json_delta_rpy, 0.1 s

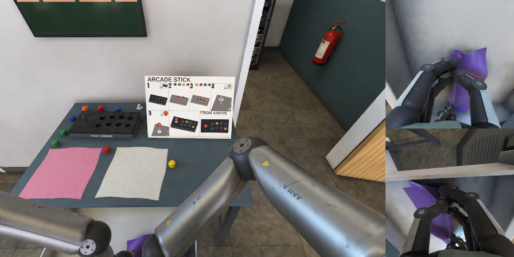R 239 45 737, 17 0 -98, -98 1 -17, 0, tips 0 -1 140, 23 -10 140, 0 9 148, -23 -10 141. L 234 206 738, 16 0 -99, 99 -2 16, 0, tips 0 7 144, 23 10 140, 0 -9 148, -23 4 144. Base. Head 0 45. Camera 135 2 1495, 71 0 -71, 0 -100 0

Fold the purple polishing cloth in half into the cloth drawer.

{"right": {"position": {"x": -1.1, "y": 0.9, "z": -0.3}}, "left": {"position": {"x": -0.8, "y": 0.5, "z": -0.1}}}
